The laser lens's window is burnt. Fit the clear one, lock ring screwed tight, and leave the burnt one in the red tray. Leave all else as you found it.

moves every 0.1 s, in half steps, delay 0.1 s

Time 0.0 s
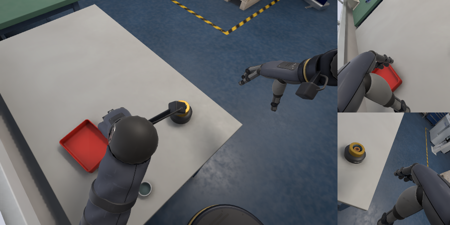C560 R570605327500600500441500581096t515488623i521606624m504606625r487607622l472604602e657589325 L477614297500600500559500419096t515512623i521394624m504394625r487393622l472396602e467610215

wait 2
Li501500500r500511501l500502501
Li502500500m501500500r500542494l502524507
Lm502500500r502564467l506554496
Li502500500r503553447l507562469
Lr502525452l504540454
Lr501504475l502514464
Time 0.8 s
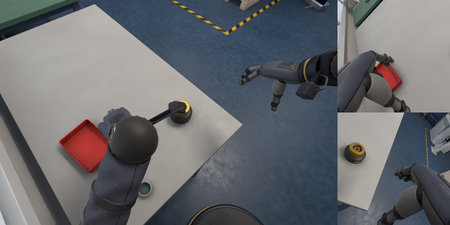C560 R570605327500600500441500581096t515488623i521606624m504606625r487607622l472604602e657589325 L477614297500600500559500419096t515512623i523394624m506394625r489456593l477448599e467610215

Ll501500484
Lr500500498l501500497
Lr500500498l501500498
Ri501500500r500489501l500498501 Ll500500498
Ri502500500m501500500r500458494l502476507
Rm502500500r502436467l506446496 Ll500500498
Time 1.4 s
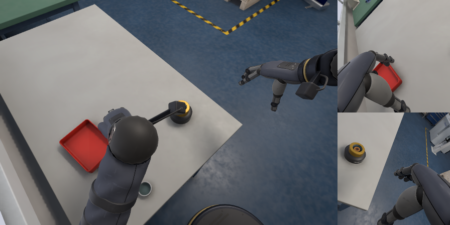C560 R570605327500600500441500581096t515488623i521606624m504606625r487605622l472604602e657589325 L477614297500600500559500419096t515512623i524395624m506394625r490460566l479462562e467610215

Rm502500500r503447447l507438468
Ri501500500r502475452l504460454
hold
Rl501500485 Ll500499499
Rt500501500i500499500m500499500r500500497l501500494
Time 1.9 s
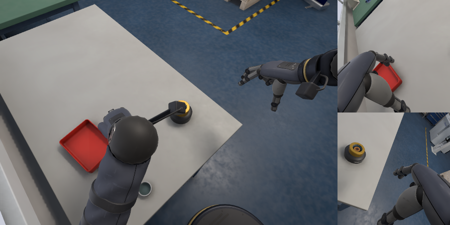C560 R570605327500600500441500581096t515488623i524605624m506606625r490540569l478539566e657589325 L477614297500600500559500419096t515512623i524395624m506394625r490460566l479462560e467610215

Rt500509501i500488501m500491500l501500496 L502502501500498500500
Rt500511501i500485501m500488500 L506504502500494500500
Rt500514501i500487501m500488500 L515510507501486498500
Rt500505500i500496500m500495500 L521514512503478497500
Rt500505500i500498500m500495500 L527520518503472497500e513500524
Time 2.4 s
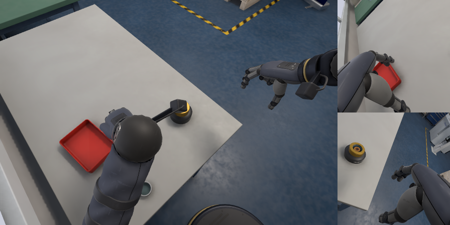C560 R570605327500600500441500581079t515499624i524591626m506595625r490540566l479539560e657589325 L478615298501600500564500423096t515512623i524395624m506394625r490460566l478461559e468611217

Rt500505500i500498500m500497500 L530524520503466497500e509484526
Rt501518500i500492500m500492499r500501498l500500498 L533524520503464497500e508476528
Rt500506500i500498500m500498500r500500501l501500500 L533524520505464497500e510472529
R496498499500502500500t500497500i500502500r500500501 L536524520505464497500e513472532
R489498501500506500500l500500501 L534524518504464498500e517474535
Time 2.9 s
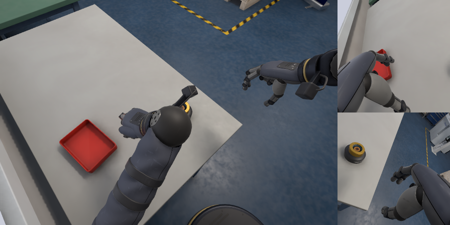C560 R570606327500600500441500581058t516513625i523585626m506587625r490540565l479539559e656589325 L487621304503600504584500446096t515512623i524395624m506394625r490460566l478461559e471607224

R476498503500512500500 L533524520504464498500e520472538
R464496506500520500500 L533526520505464497500e525478539
R452496507500526500500e435482516 L533524520507466498500e530496539
R443494509500530500500e432462513 L531522519510468498500e530506533
R440492509500532500500e430450509 L530518517517474496500e522510521
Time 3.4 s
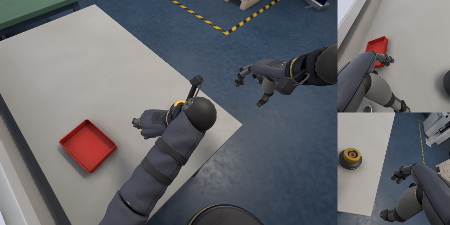C560 R562605329500600499454501589070t515505624i524589626m506589625r490540566l478539560e645587328 L496628309502599510597500478096t515512623i524395624m506394625r490460566l478461559e477602234

R440492509502532501500e432446503 L530516514524480497500
R440494509503532500500e427442496 L531514513528486498500
R440494509501532498500e428444492 L528512513534490497500
R440496509500532500500e428446486 L527512512535490498500
R438502508502532501500e429450482 L527512512535490498500
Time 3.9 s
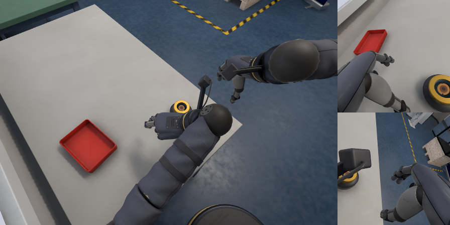C560 R545603331501600500483500598070t515505624i524589626m506589625r490540566l478539560e625572328 L504632315502594534600500496096t515512623i524395624m506394625r490460566l478461559e481607236

R440514509502532501500e427456478 L528512513537492500500
R440530509502532501500e427466475 L530512514537492500500
R438546511502532501500e424478472 L530514514536492501500
R438558511500532500500e420504474 L530514514536492501500
R444560510500530500500e423524477 L527512512533492501500
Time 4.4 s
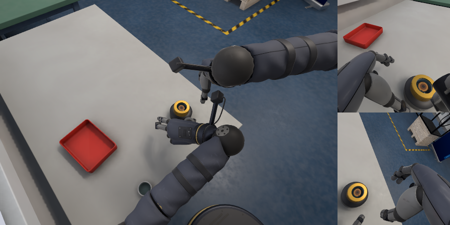C560 R528610334500600500514500599070t515504624i524589626m506589625r490540566l478539560e605562322 L512635320497577563600500504096t515512623i524395624m506394625r490460566l478461559e484616236

R451556508502526501500 L522510511530492502500
R464542506502520501500 L519510508523494501500
R477528502502514501500 L513506506514496502500
R489514501 L507502504509498502500
R494504500500502500500
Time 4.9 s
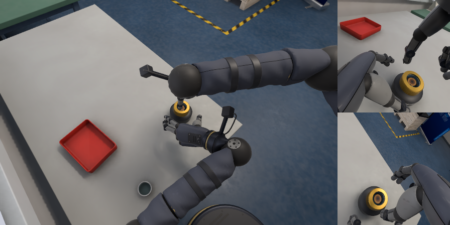C560 R517623336500600500535500593070t515504624i524589626m506589625r490540566l478539560e588569316 L517637323492560580599500511096t515512623i524395624m506394625r490460566l478461559e488622236

R500500500
hold
Rt500501500m500499500
R500502500t500503500 L499504504
R500504500t500509500i500497500m500496500r500500498l501500498 L498508509
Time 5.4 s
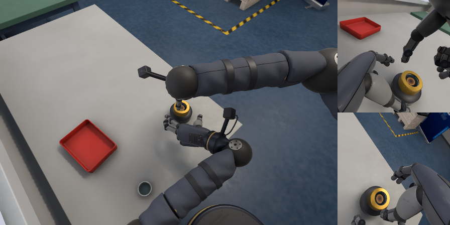C560 R516623336500600500536500593069t515505624i524589626m506589625r490540566l478539560e587569316 L517637324491558581599500511096t515512623i524395624m506394625r490460566l478461559e488622236

R500514500t499500500i500499500m501500500r501500500l501500500 L497518519
R500524500t500498500r500500501 L498528530498500499500
R501532498m500502500r500500501l500500501 L499534536e517504511
R501536498500500503500 L497534534t500499500i500501500m500501500e515502510
R501536498 L498526524t500491501i500512501m500509500
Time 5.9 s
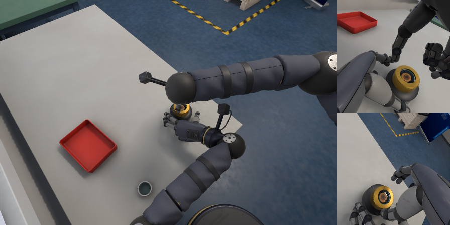C560 R516629336500600500536500593067t515506625i524588626m506588625r490540566l479539560e587572317 L517644331492559580599500511096t515512623i524395624m506394625r490460566l478461559e491624238

R501532498 L498520514t500489501i500515501m500512500
R501526498 L499510507t500485501i500514500m500512500
R501524498 Lt500488500i500502500m500512500
R500518500 Lt500498500i500502500m501500500
R500512500 Lt500482501i499511501m500507500r500499498l501500499
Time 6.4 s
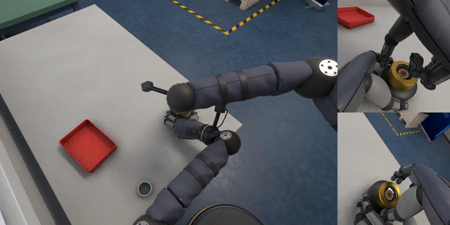C560 R516637336499600500536500593068t515506625i524588626m506589625r490540566l479539560e587576318 L516647334492559580599500511081t515502624i524405625m506406625r490460566l478461559e493625239

R500506500 Lt501465499i498521501m500516499r500500497l501500497
Lt503453495i498526500m499522497
Lr500500497
Lt503453493i499527498m500522496r500500497l501500498
Ll501500498
Lm500521497r500500497l500500498
R500500500m500499500 Li498526499l500500498
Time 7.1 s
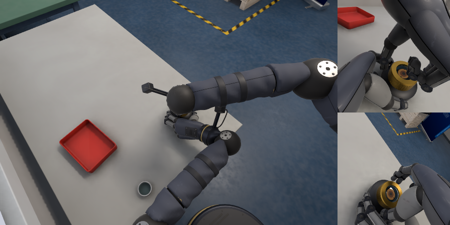C560 R516638336499600500536500593068t515506625i524588626m506589625r490540566l479539560e587577318 L516647334492559580599499511078t515501624i524407625m506408625r490460560l479461555e493625239

Rt500509500i500492500m500491500 L500500500
Rt500511500i500489500m500488500 Lr500499498l500499498
Ri500490500
Rt500499500i500501500m500499500
Rt501516498i499494499m500493498r500500498l500500499 Lr500499498l500499499
R498502499500498500500t502532493i499485498m500485496r500500497l501500497
R500502500500470500500t503543487i498479496m500479493
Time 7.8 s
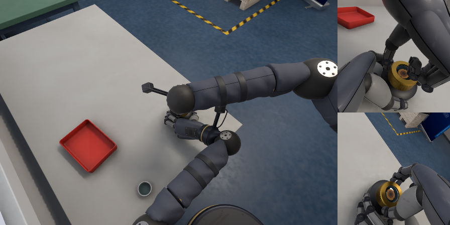C560 R516638336499600500536500593055t515512625i524582626m506581626r490540566l479539560e587577318 L516647334492559580599499510078t515501624i524407625m506408625r490459557l478459552e493625239

R499500502500426500500t503541488m500479494r500500497e559484529 Lt504453493r499499499l500499499
R500500503500398500500t501542486i498476495m500477493r500500497l501500497
R502500501500390500500e595490536
R500500500500390500500t499541487i499478496m500479494r500500497
R501500498500390500500t499537490i499480497m500481495r500500497l500500498e587508524
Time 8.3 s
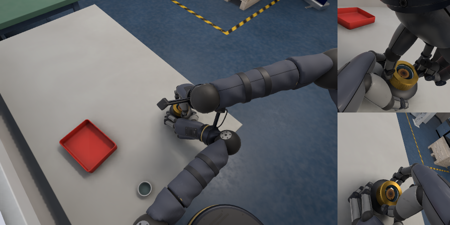C560 R516638336500600500470500595051t517514624i524580625m505580625r490540561l479539555e603575325 L516648334491559580599500511078t516500624i524407625m506408625r490458556l478458551e493625239

R501500498500398500500t499532492i499483497m500483496l500500498e567500514
R500500500500412500500t500527494i498486498m501485497r500501497
R500500500499422502500t500520497i498489499m501489498l500500499
R500500500499448502500t501509499i499495500m500495499r500501500 Lt502453493r500499500
R500500500499478502500t501500500i501500500m499500500r500499501l500500501
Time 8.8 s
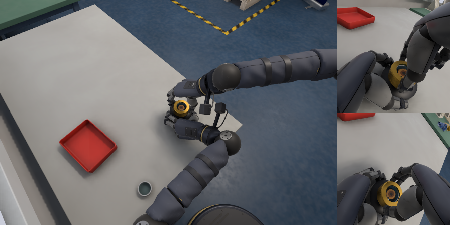C560 R516638336500600500407500536052t514513624i524580625m506581625r491540557l479539553e619577329 L516647334491559580599500511078t516501624i524407625m506408625r490458556l478458551e493625239

Rt501499500i501502500m499502500
Rt500498500i501503500m500503500
Rt500498500i500504500m500504500
Rt500491500i500508500m500508500r500500502l500500502
Rt501493500i499505500m501506500l500500503
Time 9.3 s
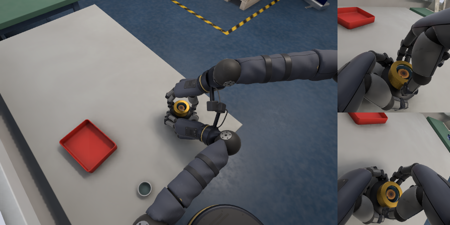C560 R516638336500600499404500527059t514510624i525584626m505585625r491539559l479539554e619579329 L516647334491559580599500511078t515501624i524407625m506408625r490457556l478458551e493625239

Rt501496500i499502500m501501500r499501505l500500503
Rt501501500l500500503
R500500500500502500500t500502500m500498500r500500502l500500503
R500500500500524500500r500500502e496498499
R500500500501556498500r500500502e487516500
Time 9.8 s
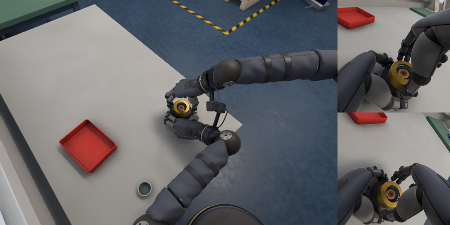C560 R516638336500600499405500530067t515505624i524588626m506587625r490540563l478539558e619579329 L516647334491559580599500511078t515500624i524407625m506408625r490457556l478458551e493625239

R500500500501574498500t500501500l501500501e479540500
R500500500500590500500r500500502
R500500500500604500500
R497498500502610501500
R497498500503610500500t500503500i500497500m500497500e405496470
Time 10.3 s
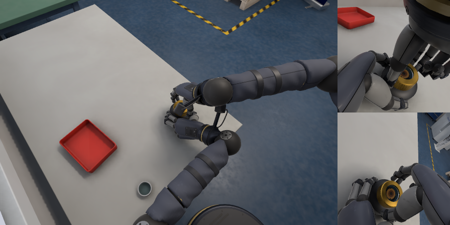C560 R516638336499600499456501590066t515506624i524588626m506587625r490540566l479539560e610583328 L516647334492559580599500511078t515500624i524407625m506408625r490457556l478458551e493624239

R500500500501610498500t500505500i500496500m500495500
R501498498500604497500t500505500i500496500m500495500
R500500497500568497500t500505500i500495500m500496500
R500500497501520498500t500509500i500495500m500496500r500500499l500500499
R503500500500462500500t501524497i499489499m500488498r500500497l500500498e533490517
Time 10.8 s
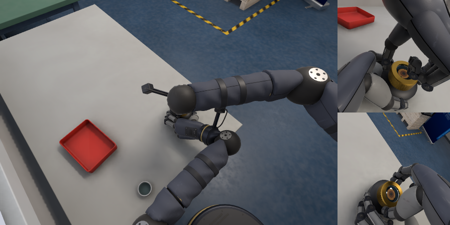C560 R516638336499600500535500594056t515511624i524583626m506583625r490540566l479539560e588585319 L516647334492559580599500511078t515501624i524407625m506408625r490457556l478458551e493625239

R502500501498416499500t503537491i498482497m500481495l501500497
R502500501500396500500t502532493i499485498m500484496r500500497e587486537
R502500501500390500500t501526495i499487499m500486497r500500497l501501497
R500500500500388500500t500518497i499491499m500490498r500500497
R500500500500390500500t499513498i499494500m500493499r500500497l500500498e583510520
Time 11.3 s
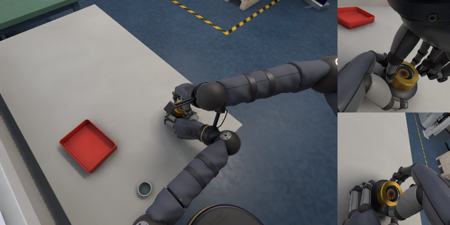C560 R516638336500600500455500589052t516514625i524581625m506581625r490540562l479540556e605583326 L516647334492559580599500511078t515501624i524407625m506408625r490457556l478458551e493625239

R500500500500400500500t499510499i499495500m500494499r500500497l500500498e563498512
R500500500499412502500t499507499i500497499m501495499l500500498
R500500500499428502500t499504500i500498500m500497500
R500500503500460503500t500501500i500499500m500499500r500500501l500500501
R500500500499498502500t501500500i500501500m500501500
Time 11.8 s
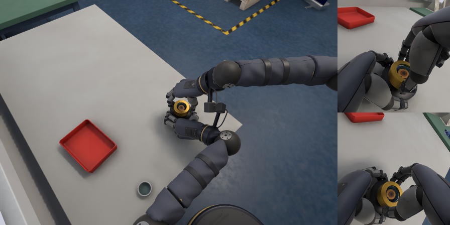C560 R516638336500600500404500529054t515512625i524581625m506581625r490540559l479540553e619585329 L516647334492559580599500511078t515500624i524407625m506408625r490457556l478458551e493624239

R500500500500542500500t500499500i500503500m500503500e492514501
R500500500500572500500t500497500i500504500m500504500
R500500500500590500500t500494500i500505500m500505500r500500501l501500501
R497498500500602500500r500500503l501499502
R497498500500608500500t500497500m500502500r500501504l500499504
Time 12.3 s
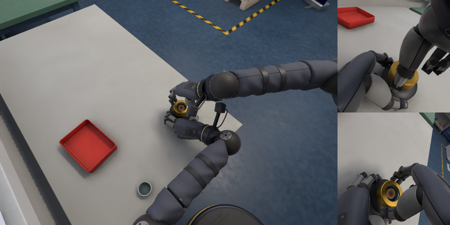C560 R517638336500600499433501574064t515508625i524586625m506586626r491540560l479540555e616587329 L516647334492559580599500511078t515500624i524407625m506408625r490457556l478458551e493625239

R500498500501610498500t500501500i500499500m500499500r500500504e410498474
R500500500501612498500t500505500i500495500m500495500r499501504l500500503
R498500499501612498500e401506459 Lt502454493i499527499
R500500497501582498500t500504500i500495500m500495500
R500498497501536498500t499500500i500499500m500499500
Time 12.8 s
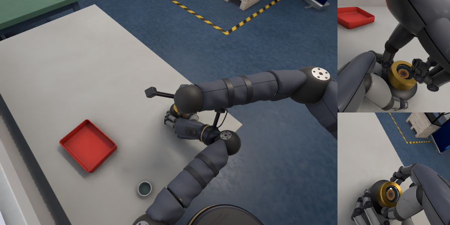C560 R516638336499600499528501596058t515510625i524583625m506583626r490540566l479539559e592587321 L516647334492559580599500511078t515501624i524407625m506408625r490457556l478458551e493625239

R500498500501480498500t500511499i499494500m500494499r500500498l500500499
R502500501500428500500t501525496i499488499m500488497r500500497l500500497e561490530
R502500501500398500500t503535492i498482498m500483496l501500497
R501498498500390500500t502529494i499486498m500486497r500500497e595494536
R500498500500390500500t501523496i499488498m500488498r500500497l501501497
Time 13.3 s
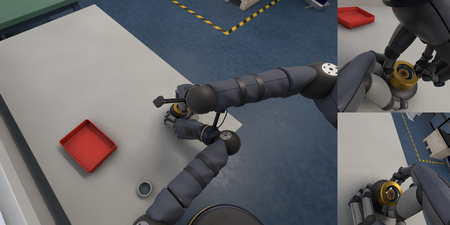C560 R516638336500600500480500598052t515514624i524580625m506581625r490540563l479539557e599586324 L516647334492559580599499511078t515501624i524407625m506408625r490457556l478458551e493625239

R500500500500390500500t500516498i499491499m500491499e586504522
R500500500499398502500t500512499i499493499m501493499r500500497e569498514 Le499502502
R500500500499410502500t500508499i499495500m501495499r500501497l500500498
R500500500499420502500t500505500i500496500m501496500r500500498
R500500500499450502500t500502500i500499500m500499500r500500501l500500499e516504503
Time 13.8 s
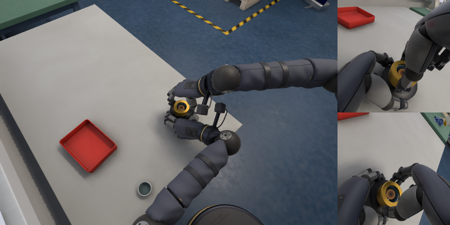C560 R516638336501600500409501541053t515513624i524581625m506581625r490541559l479540553e618586329 L516647334492559580599499511078t515501624i524407625m506408625r490457556l478458551e493625239

R500500500499486502500t500501500i500501500m499501500l500500501
R501500498500530500500t500499500i500502500m499502500e494500500
R501500498500568500500t500498500i500503500m500503500
R500500500500590500500t500496500i500504500m500504500
R499500502500600500500t500494500i499506500m500506500r500500502l500500502
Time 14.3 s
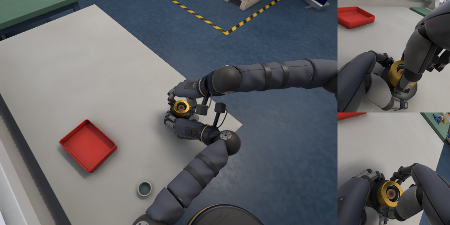C560 R517638336500600499419501558058t515510625i524584625m506584626r490540561l478540554e618587329 L516647334492559580599499511078t515501624i524407625m506408625r490457556l478458551e493625239

R497498500500606500500t500496500i500503500m500503500r500500503l501499504
R497498500501610498500m501501500r500501503e407494474
R498498499501610498500t500505500i500496500m501495500r500500504l500499504
R500498500501610498500t500505500i500495500e401504459
R501500498501590498500m500495500
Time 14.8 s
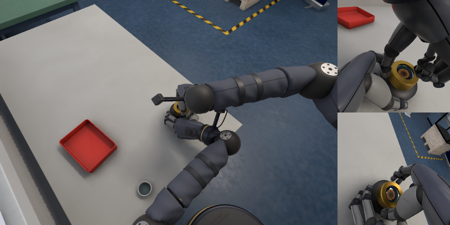C560 R516638336499600499506501600063t515508625i524586625m506586626r490541565l479539559e598586324 L516647334492559580599499511078t515501624i524407625m506408625r490457556l478458551e493624239

R500500497501546498500t500499500i499500500m500499500
R501500498501490498500t501509499i499496500m500495499r500500499l501501499
R502498501498436499500t502524496i499488499m500488497r500500497l501501498e552488525 Le499500502
R502498501498402499500t503538491i499480497m499481495l501500497
R500498500500392500500t502532493i499484498m500484496r500500497l501500497e593494536
